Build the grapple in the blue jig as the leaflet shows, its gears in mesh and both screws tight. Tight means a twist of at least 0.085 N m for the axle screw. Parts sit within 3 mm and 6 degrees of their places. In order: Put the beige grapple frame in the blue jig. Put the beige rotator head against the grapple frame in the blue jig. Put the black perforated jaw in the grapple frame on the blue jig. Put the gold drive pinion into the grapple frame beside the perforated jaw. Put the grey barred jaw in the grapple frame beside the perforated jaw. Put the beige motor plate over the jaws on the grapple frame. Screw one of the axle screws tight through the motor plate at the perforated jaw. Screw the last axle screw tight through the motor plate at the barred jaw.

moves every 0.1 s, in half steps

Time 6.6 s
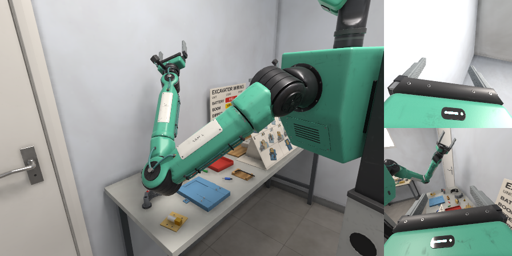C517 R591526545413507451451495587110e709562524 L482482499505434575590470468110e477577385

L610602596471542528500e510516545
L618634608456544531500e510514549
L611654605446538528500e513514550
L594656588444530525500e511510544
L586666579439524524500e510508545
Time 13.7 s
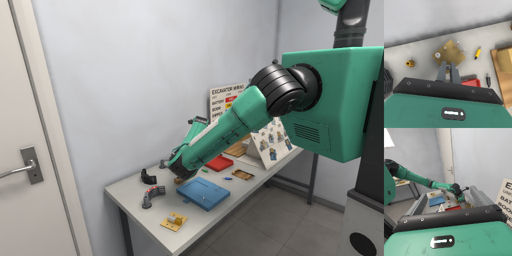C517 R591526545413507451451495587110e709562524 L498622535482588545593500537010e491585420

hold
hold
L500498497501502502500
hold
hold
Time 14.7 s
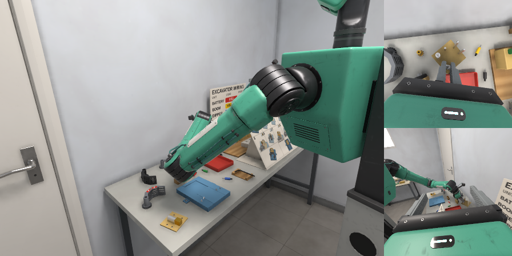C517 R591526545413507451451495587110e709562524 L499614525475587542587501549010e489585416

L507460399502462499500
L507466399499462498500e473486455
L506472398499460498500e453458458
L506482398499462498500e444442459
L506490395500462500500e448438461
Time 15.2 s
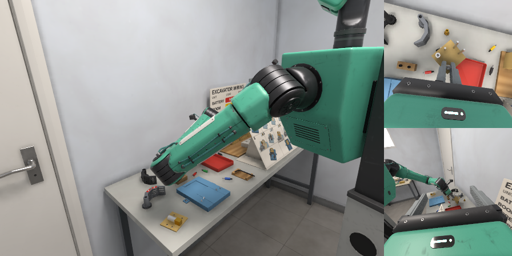C517 R591526545413507451451495587110e709562524 L500607499463587532565500576010e480579403

L508500394497460500500e456444462
L507506397499460498500e467454464
L507516397499462498500e477466460
L509526395499462498500e481470459
L509532395499460498500e488478459
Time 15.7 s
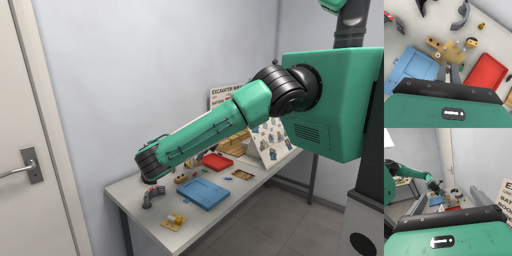C517 R591526545413507451451495587110e709562524 L503610473454587518536499593010e471568391

L510536393498460501500e489478461
L509540403498464501500e495488462
L509540415500468500500e501498463
L506534447499480498500
L502524479
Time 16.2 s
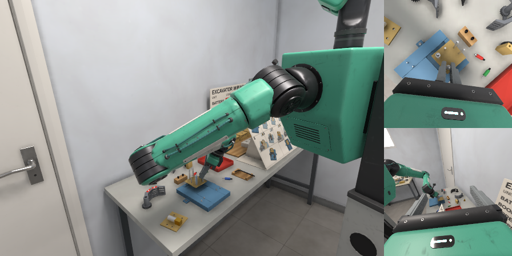C517 R591526545413507451451495587110e709562524 L504620453451587506511499599010e470565381

L500512497
hold
hold
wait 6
L503500490501498502500
L503500483500496503500
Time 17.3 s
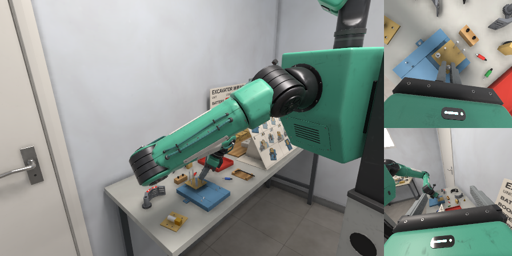C517 R591526545413507451451495587110e709562524 L504621452451587505510500599010e470566381

L502502479500494503500
L503500480
L502500486501498502500
hold
hold
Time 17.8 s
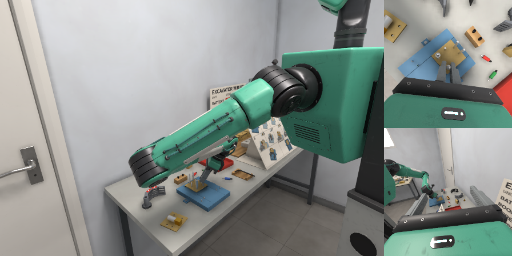C517 R591526545413507451451495587110e709562524 L505622449450586504507500600010e470565379

hold
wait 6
L502504499
L502510499498500501500
L502510499
L499506498
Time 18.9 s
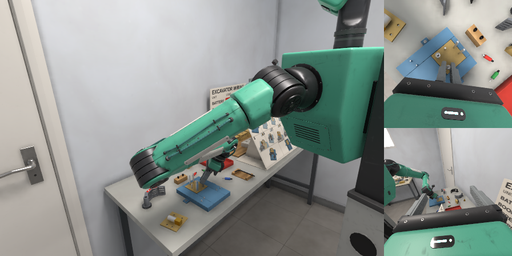C517 R591526545413507451451495587110e709562524 L505624449449586503507501600010e471566379

L499504498
hold
L502502499500500500500
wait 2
L502502499500500500514
L500502497500500500508
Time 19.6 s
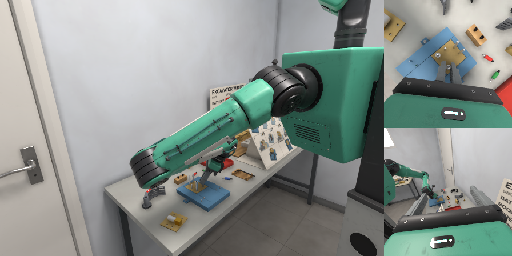C517 R591526545413507451451495587110e709562524 L505624449450586503507501600023e471567379

hold
hold
L502498499
hold
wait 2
L502484499
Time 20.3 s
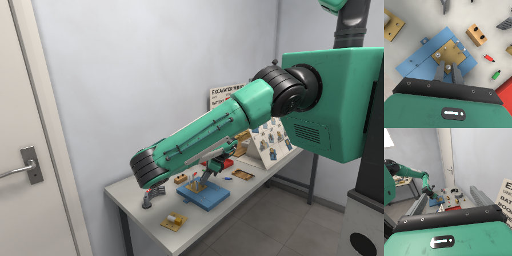C517 R591526545413507451451495587110e709562524 L505625449450586503507501600018e471567379

L500470500
L496456505
L494448512e485474520
L492446523500504500500e480466531
L489450533500506500515e485474530
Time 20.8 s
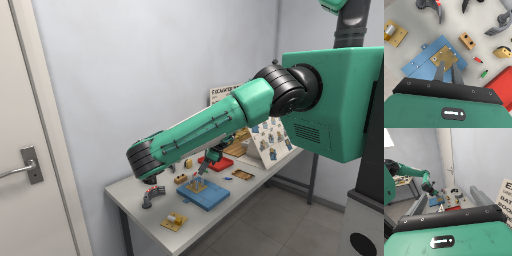C517 R591526545413507451451495587110e709562524 L503612453450586504509500600020e468561383

L490458541499510498500e489484530
L489468550499516498518e494490529
L485480565500520497500
L481492580500522497511
L479504591500524497500
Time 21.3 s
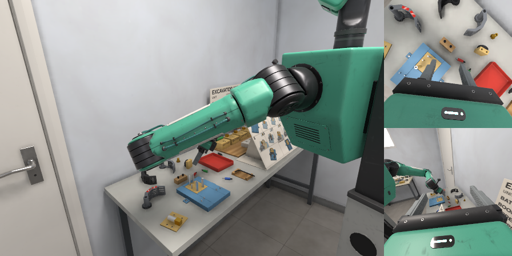C517 R591526545413507451451495587110e709562524 L499607470453588511525501597060e467559391

L477512595500524497500
L477520592500524497500
L477526592500524497500
L477534592500526497500
L478536589500524497500e511508546
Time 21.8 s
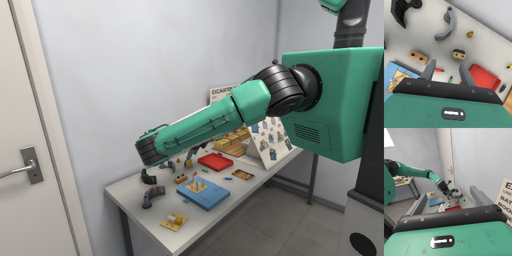C517 R591526545413507451451495587110e709562524 L493614494460589520545501589060e469562402

L482530572502520499500e509504540
L487520554502516499500
L493514532502510499500
L496506515
L498502504
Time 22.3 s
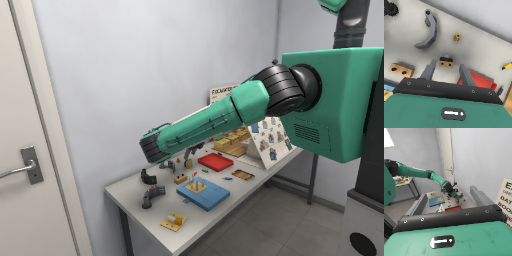C517 R591526545413507451451495587110e709562524 L490619505463590523553500585060e471563409

hold
hold
hold
L499510496500498500500
L497522495500496500500
L497528495500496500500
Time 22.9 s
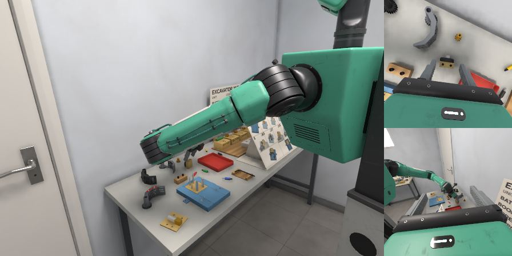C517 R591526545413507451451495587110e709562524 L489621505462590523552500585060e471564409

L498528497
L500524497
L502518499
L502510499
hold
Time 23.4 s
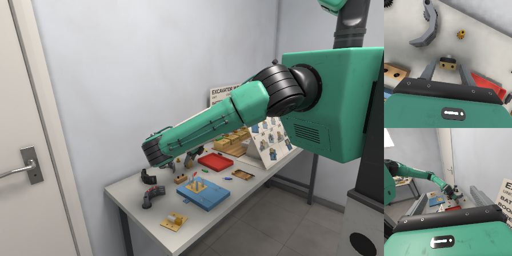C517 R591526545413507451451495587110e709562524 L489627505462590523551500586060e472566409

hold
L502500499500500500471
hold
hold
hold
L500496497
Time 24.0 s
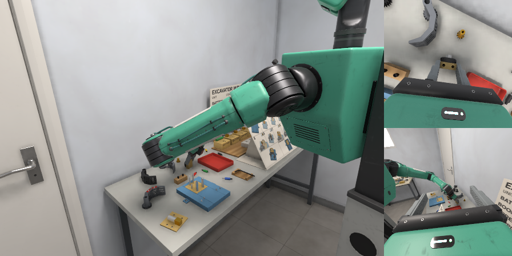C517 R591526545413507451451495587110e709562524 L489627505462590523551500586039e472566409

L500484497
L499470498
L499462498
L502462499
L502476499
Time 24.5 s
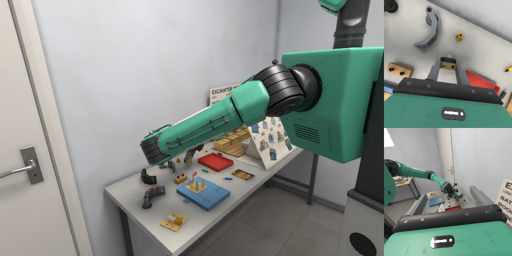C517 R591526545413507451451495587110e709562524 L489621505462590523551500586039e471564409

hold
L500498497
hold
L501496494
L501480484500502500500
L502460472500504500500
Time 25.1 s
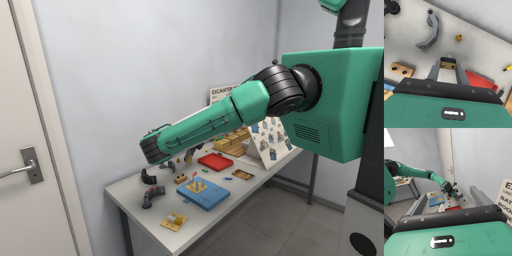C517 R591526545413507451451495587110e709562524 L489619504462590523551500586039e470563408

L503436456500506500500
L505420445500508500500
L506410437500510500500
L507414434500510500500e475446447
L507428431500510500500
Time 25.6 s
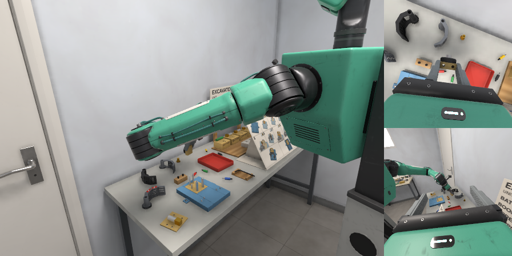C517 R591526545413507451451495587110e709562524 L490601492464590526557500582039e464552395

L506446429500510500500
L506468429500510500500
L506490429500510500500
L504516433500508500500
L504540436499508498500
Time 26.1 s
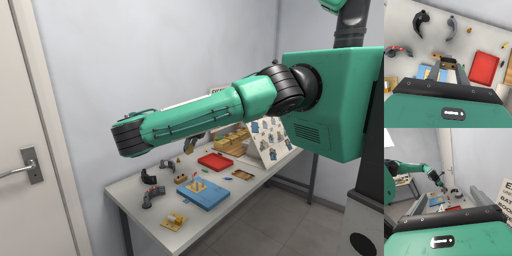C517 R591526545413507451451495587110e709562524 L492593472466589530565500576039e462542378

L503560432499508498500
L503568432500510500500
L509554437502508499500
L513532449
L512514469500502500500
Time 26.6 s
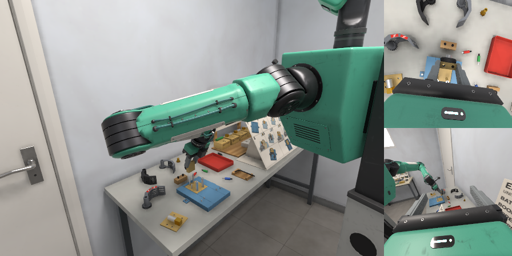C517 R591526545413507451451495587110e709562524 L493607456469590532570499571039e463535362

hold
L502498499
hold
hold
hold
hold
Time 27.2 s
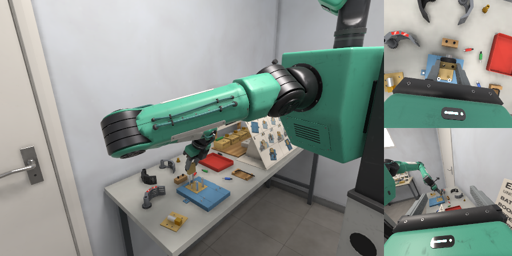C517 R591526545413507451451495587110e709562524 L494607455469590532570499571039e464535361

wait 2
L499504498
L497510500499498498500
L500512500
L500512500
L502518499
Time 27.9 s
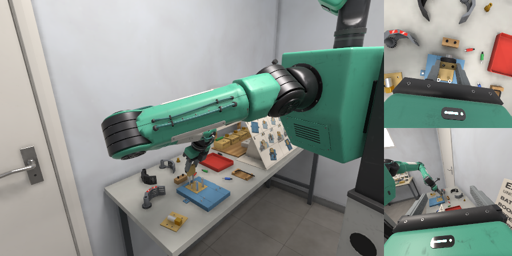C517 R591526545413507451451495587110e709562524 L493610455469590531570499572039e464536362

L502526499
L502530499
L500532497
L502530499
L502526499
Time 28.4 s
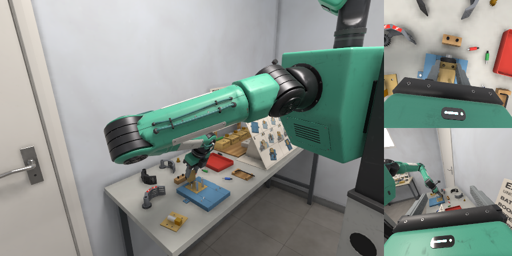C517 R591526545413507451451495587110e709562524 L493618455469590531570499572039e464540363

L502520499
L500516497
L502510499
L502506499
L502504499
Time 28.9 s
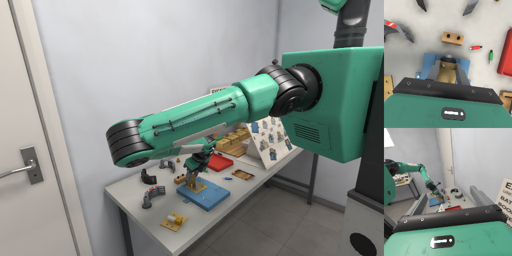C517 R591526545413507451451495587110e709562524 L493622455469590531570499571039e464542364

hold
hold
hold
L502502499502500499514
L502502499502500499508
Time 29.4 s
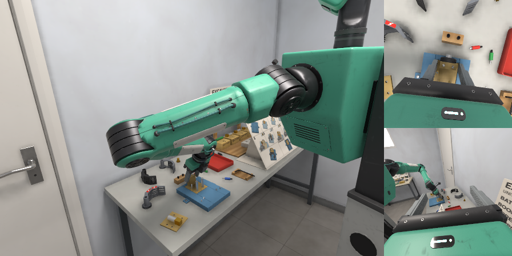C517 R591526545413507451451495587110e709562524 L493623455469590532570499571052e464542364

hold
hold
hold
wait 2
L500484497
L499468498
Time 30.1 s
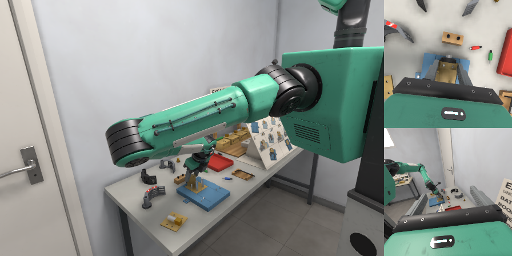C517 R591526545413507451451495587110e709562524 L493621455469590532570499572047e464542363

L494452502500502500500
L486446508500506500503
L466452517500514500500
L447468525501522502493
L427482535501528502500
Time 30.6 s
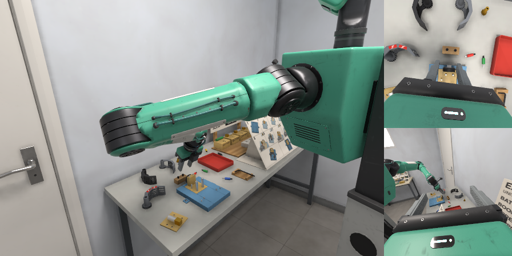C517 R591526545413507451451495587110e709562524 L484610460473590535578499563043e464534360

L416492540501534502500
L411496544501536502500
L411500544502536503497
L412504545504536502500
L411510544504536502500e495512523
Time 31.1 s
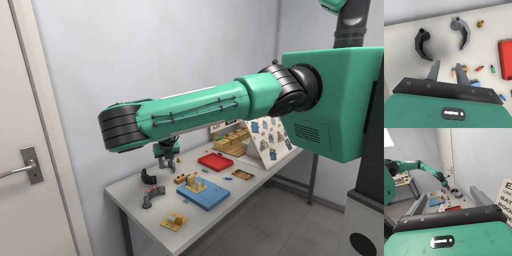C517 R591526545413507451451495587110e709562524 L463610470483589542593499538040e463531360

L412516543502536503500e493518535
L414520541502536503500
L414524541502536503500
L419524541502534503500
L433520533501528502500
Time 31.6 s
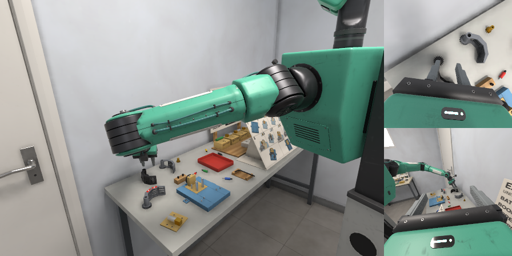C517 R591526545413507451451495587110e709562524 L438617482498588547600500504040e462538370

L453516524501522502500
L472508512501514502500
L486502508
L494498502501502502500
hold
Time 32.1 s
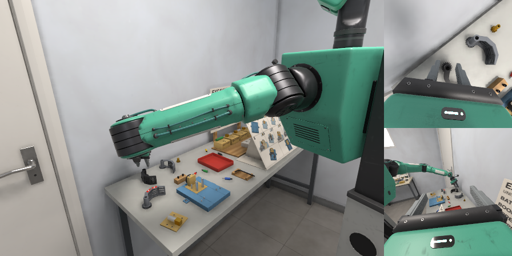C517 R591526545413507451451495587110e709562524 L432619485502588547600500496040e462542376

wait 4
L504496499
hold
hold
hold
L505510494500498500500
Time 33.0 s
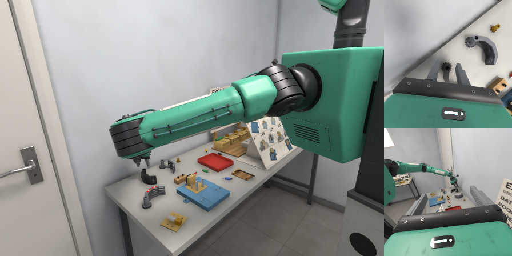C517 R591526545413507451451495587110e709562524 L432619485502588547600500496040e462542376

L507524490500496500500
L506532491498496501500
L504532495
L502526499500498500500
L502518499
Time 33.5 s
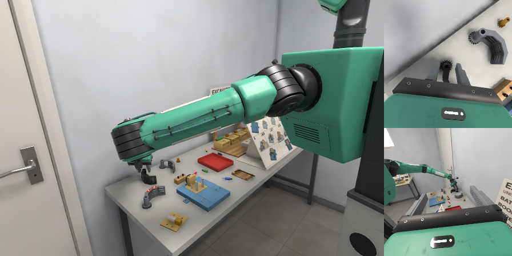C517 R591526545413507451451495587110e709562524 L433627484501588547600500498040e462545377

L500508497
L503504498
L502500499
hold
hold
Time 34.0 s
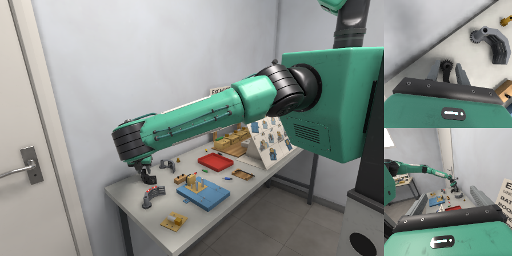C517 R591526545413507451451495587110e709562524 L433628484501588547600500498040e463545377

L502496499501500502471
hold
L503498498500500500500
hold
L502496499
L502484499
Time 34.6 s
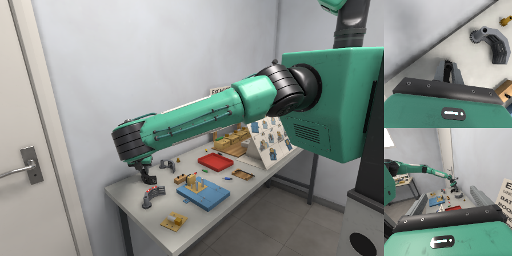C517 R591526545413507451451495587110e709562524 L433628483500588547600500498019e463545377

L502468499
L502460499
L502462499
L503476500
hold
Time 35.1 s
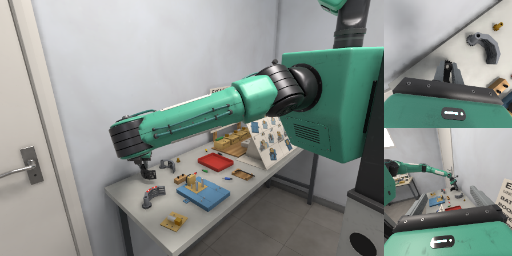C517 R591526545413507451451495587110e709562524 L433621484500588547600500499019e462542375

hold
hold
L505484497
L511472492
L539466475500502500500
L570472457500504500500
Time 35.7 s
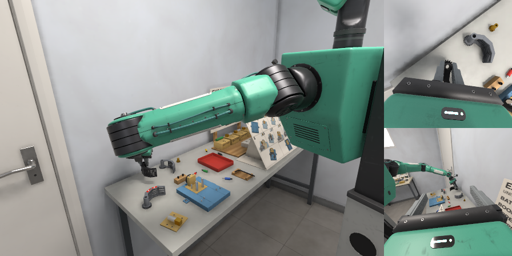C517 R591526545413507451451495587110e709562524 L436617482501588547600500498019e462539372

L587474446500504500500
L591476445
L594478446499504498500
L594476446
L593478444500504497500
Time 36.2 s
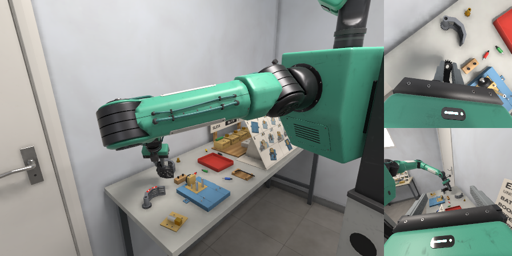C517 R591526545413507451451495587110e709562524 L459611468501588547600501495019e464527357

L594476443500504497500
L594478443499504498500
L592478447499504498500
L594478446499504498500
L589478446499504498500
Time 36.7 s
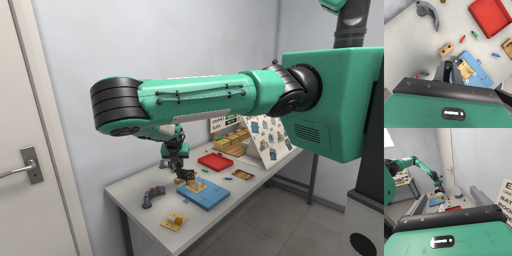C517 R591526545413507451451495587110e709562524 L483605454504588546600500492019e468516347

L580488450500504500500
L564500459502504499500
L546516472
L533528481
L524528488
